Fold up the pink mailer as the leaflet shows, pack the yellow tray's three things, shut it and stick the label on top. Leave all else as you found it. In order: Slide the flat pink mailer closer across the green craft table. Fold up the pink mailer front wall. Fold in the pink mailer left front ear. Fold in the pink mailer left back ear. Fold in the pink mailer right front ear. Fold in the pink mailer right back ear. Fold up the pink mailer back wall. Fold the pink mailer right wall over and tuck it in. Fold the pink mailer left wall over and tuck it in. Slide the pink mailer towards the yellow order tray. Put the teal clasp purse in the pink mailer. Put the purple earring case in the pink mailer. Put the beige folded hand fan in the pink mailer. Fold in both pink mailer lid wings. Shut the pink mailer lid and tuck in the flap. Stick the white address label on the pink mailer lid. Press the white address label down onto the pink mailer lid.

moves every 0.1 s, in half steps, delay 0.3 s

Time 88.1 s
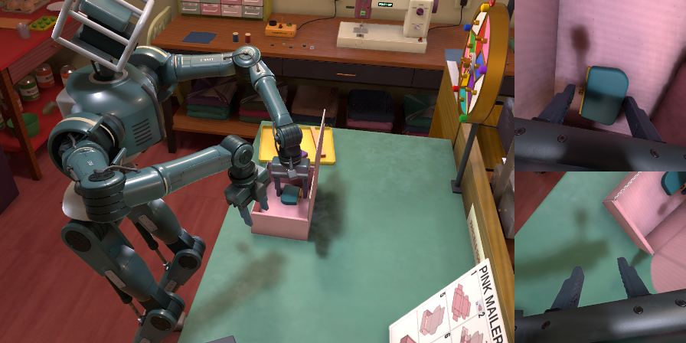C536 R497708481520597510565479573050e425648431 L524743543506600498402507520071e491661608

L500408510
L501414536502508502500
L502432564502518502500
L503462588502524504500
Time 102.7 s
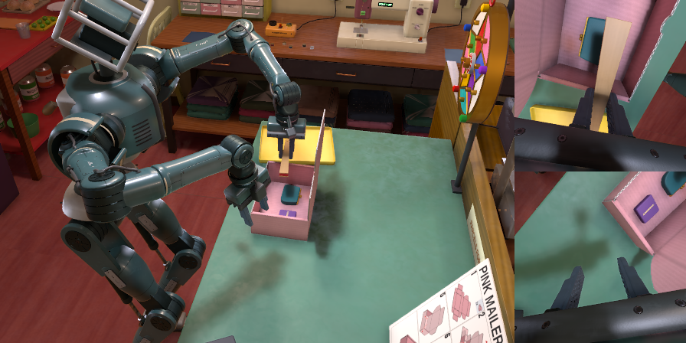C536 R497708481520597510565479573050e425648431 L519717557500600500401500514020e487646623

L478562437498502500500
L489582464
L496578486
L498562496e504528486
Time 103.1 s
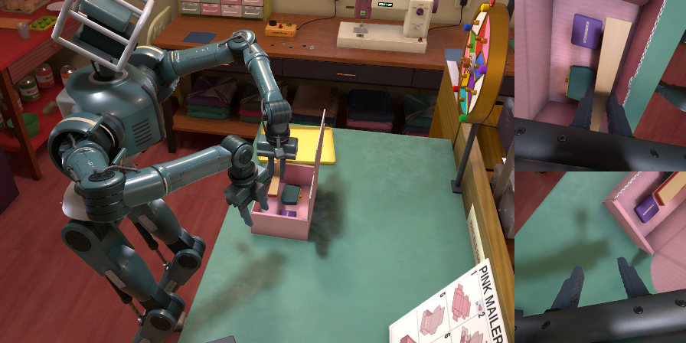C536 R497708481520597510565479573050e425648431 L510722534500600500402500519020e489651602

L500548500
L500538502
L500524502
L500514500
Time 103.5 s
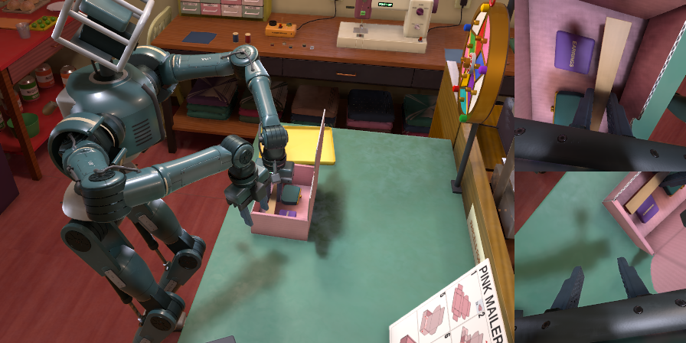C536 R497708481520597510565479573050e425648431 L509738531500600500402500519020e490659598

hold
hold
hold
L500504500500502500511
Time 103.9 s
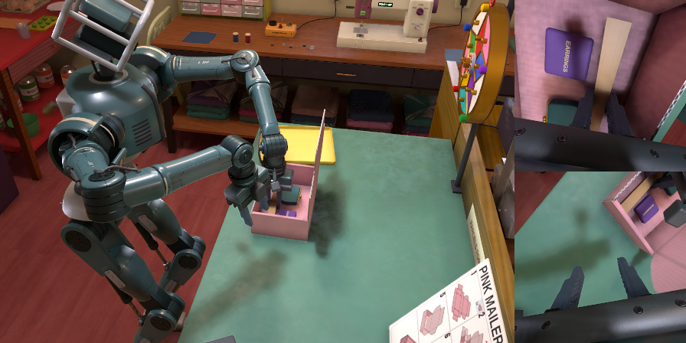C536 R497708481520597510565479573050e425648431 L509742531500600500402500519020e490660598

hold
hold
hold
hold
hold
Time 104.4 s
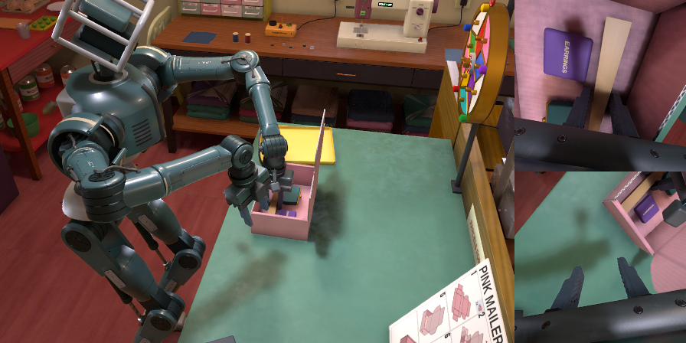C536 R497708481520597510565479573050e425649431 L509743531500600500402500520031e490661598

R502496500502504502500 L502492500
R508486504508516508500 L500470500
R514474506514526512500 L500442502
R520462509518530513500 L504416506
R524454511518532513500 L508402514498498500500
